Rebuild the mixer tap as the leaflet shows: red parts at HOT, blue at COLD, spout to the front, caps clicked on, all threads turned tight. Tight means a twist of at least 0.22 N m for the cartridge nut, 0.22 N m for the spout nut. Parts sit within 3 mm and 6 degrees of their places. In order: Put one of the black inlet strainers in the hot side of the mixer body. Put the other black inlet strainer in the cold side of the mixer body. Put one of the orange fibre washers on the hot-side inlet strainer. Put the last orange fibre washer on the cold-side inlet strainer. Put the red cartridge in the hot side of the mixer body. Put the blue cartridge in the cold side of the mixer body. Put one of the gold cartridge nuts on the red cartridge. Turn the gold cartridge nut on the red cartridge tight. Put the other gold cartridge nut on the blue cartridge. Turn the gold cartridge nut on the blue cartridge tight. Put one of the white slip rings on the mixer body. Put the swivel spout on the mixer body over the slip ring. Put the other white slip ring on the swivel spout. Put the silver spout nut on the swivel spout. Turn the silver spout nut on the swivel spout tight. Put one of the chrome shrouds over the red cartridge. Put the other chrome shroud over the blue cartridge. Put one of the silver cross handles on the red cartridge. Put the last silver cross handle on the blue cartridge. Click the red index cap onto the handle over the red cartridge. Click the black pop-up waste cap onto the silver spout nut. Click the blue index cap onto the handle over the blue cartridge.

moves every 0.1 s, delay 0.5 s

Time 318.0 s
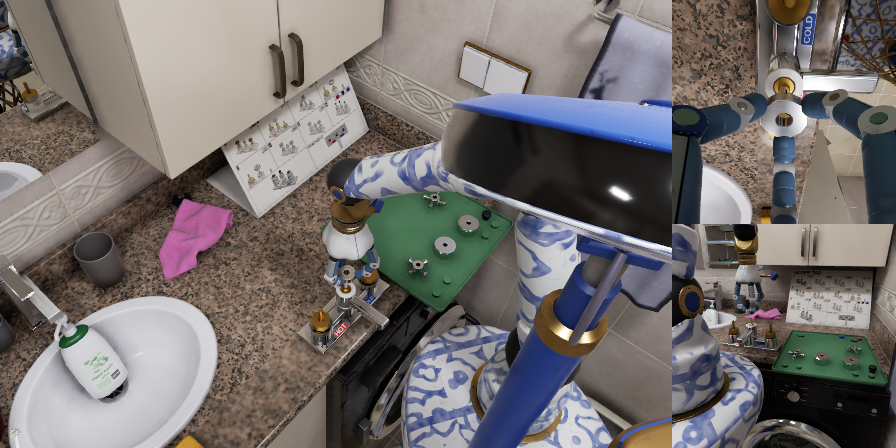C551 R510730408500600500538500407029t500477646i520512646m481511647e566624368

R500509500
R500515500
R501518500e490504504
R501517500
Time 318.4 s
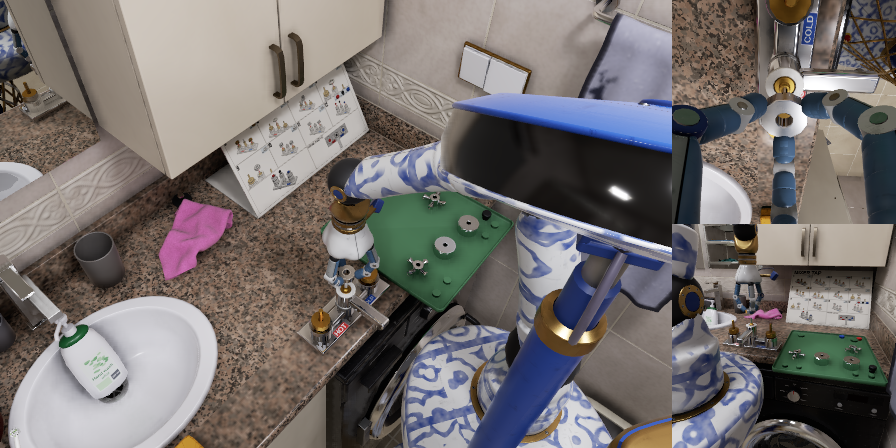C551 R510730408500600501538501407029t500477646i520512646m481511647e566624368

R500514500
R500509500
R500505500
hold
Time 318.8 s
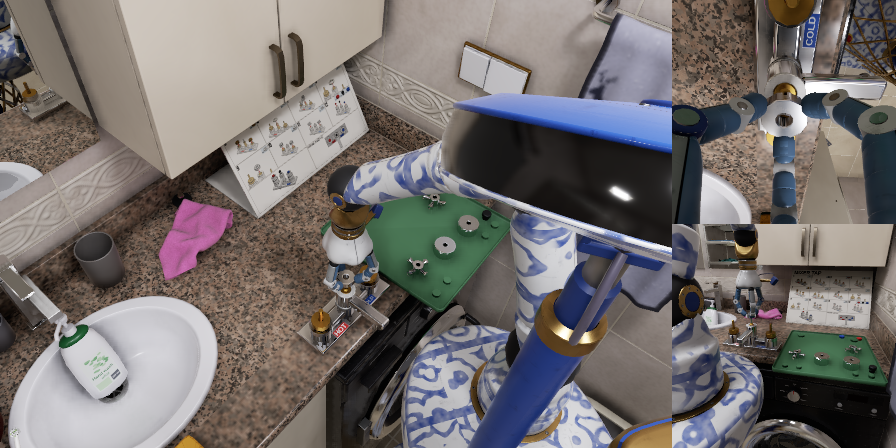C551 R510735408500600500538500407029t500477646i520512646m481511647e564625370

hold
R500502500500521500500t500516493i480489490m520487489
R501502500500543500500t500526485i468482478m532480476
R501501500500552500500t500533479i461479468m538476467
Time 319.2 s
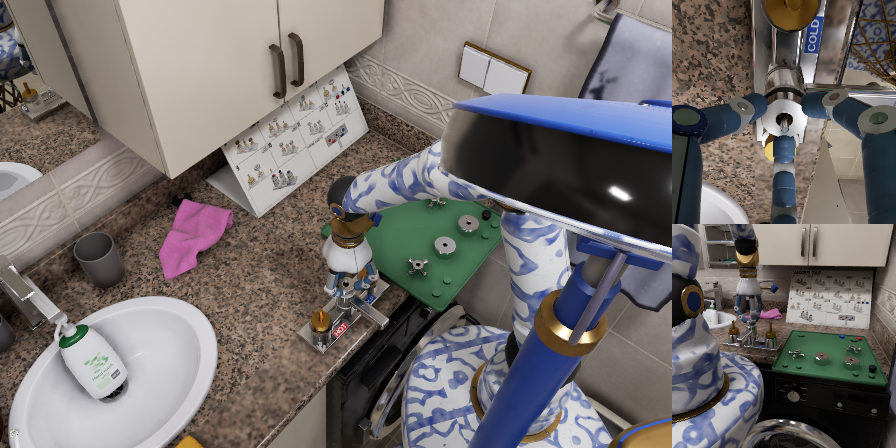C551 R510740408500600500538501407029t500478646i520511646m481511647e561626371

R500501500500552500500
R500501500500552500500m539476467
R500501500499551500500
R500501500499552500500i462478469
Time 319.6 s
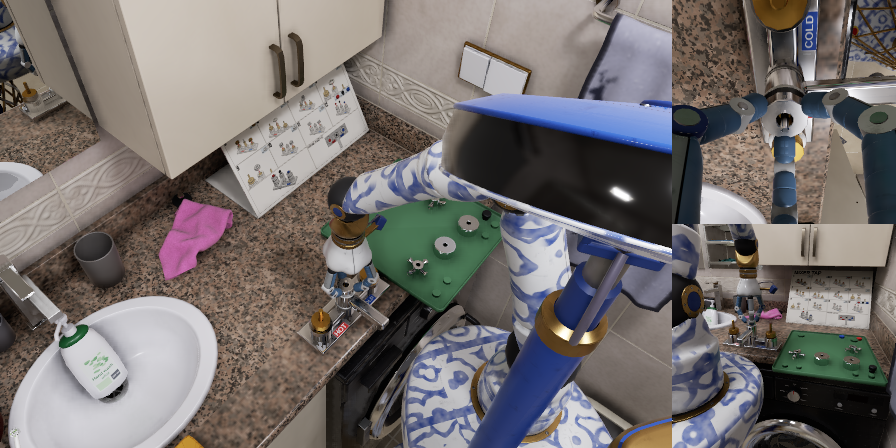C551 R510740408499600501518501402029t500478646i520511646m481511646e561626371

R500501500500552500500
R500501500500552500500
R500501500500551500500e493501493
R500501500500551500500
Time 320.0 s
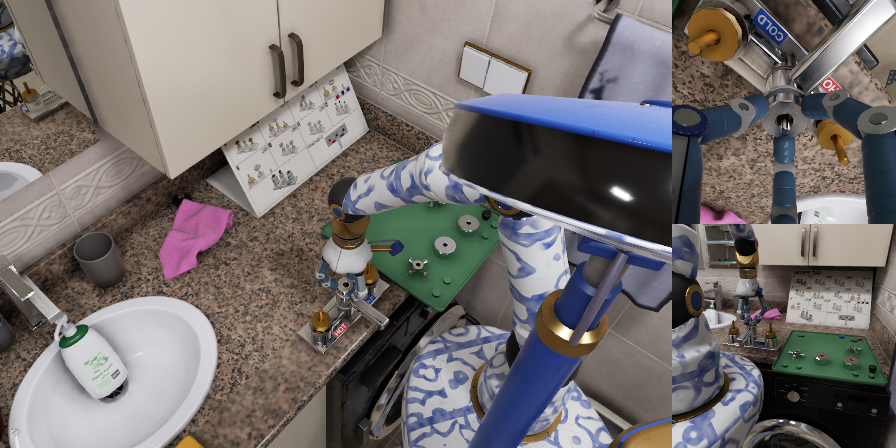C551 R510740408499600501444500417028t500479645i519511645m481511646e559626369

R500501500500552500500
R500501500499552500500
R499501500499552500500
R499501500500552500500
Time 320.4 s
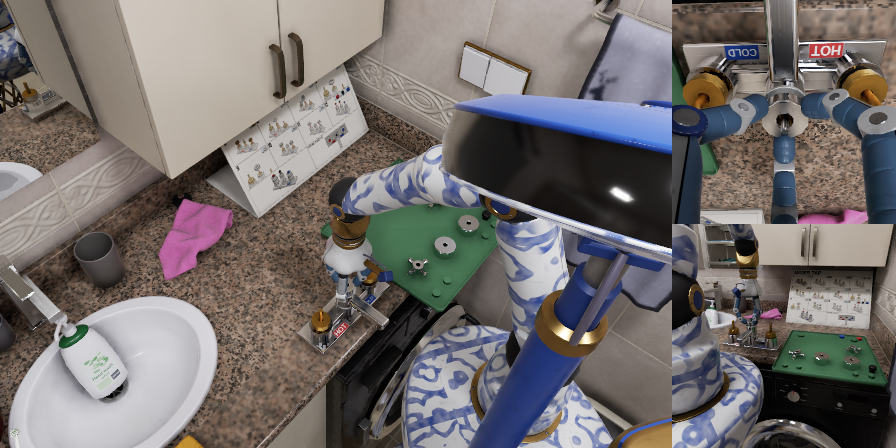C551 R510741408499600501402499480027t500479645i520511645m482511646e558626368

R500501500500552500500
R500501501500553500500
R500501501500552500500
R500501501501552501500e493502491
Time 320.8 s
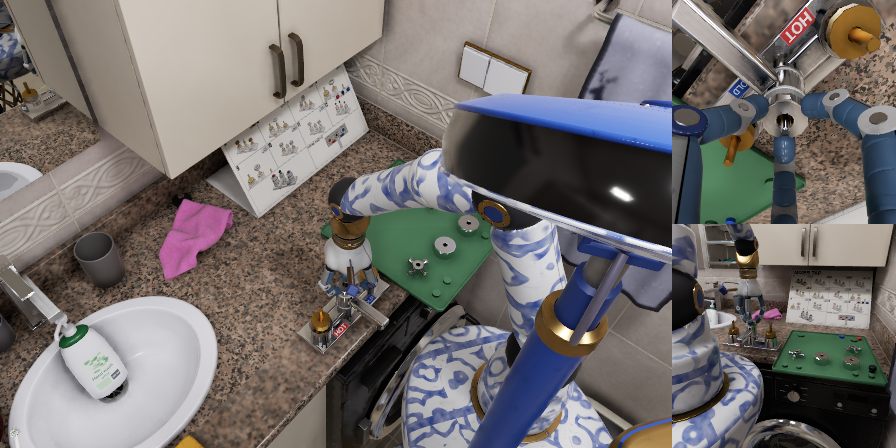C551 R510741408499600500415499553027t500479645i520511645m481511646e556626365

R500501501501552501500
R500501501500552500500
R500501501500552500500
R500501501500552500500i461480469
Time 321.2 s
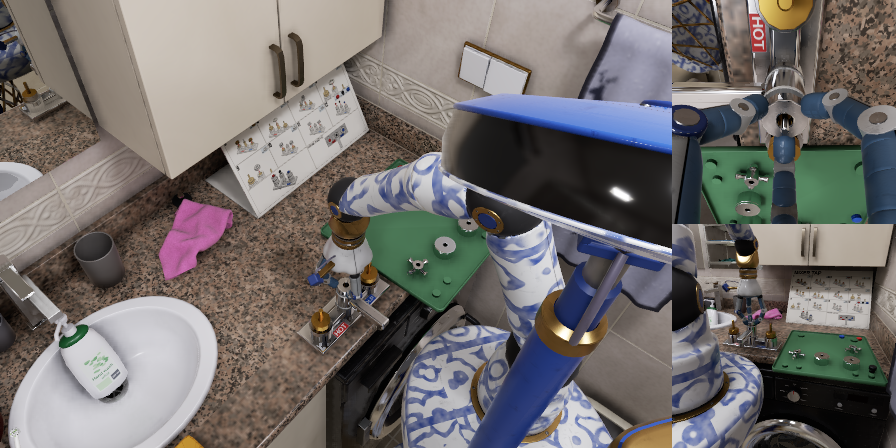C551 R510741408500600500477500597027t500479645i520511645m482511646e554627363

R500501501500552500500
R500501501500552500500
R501501501501552500500
R501501501501552500500e489505487
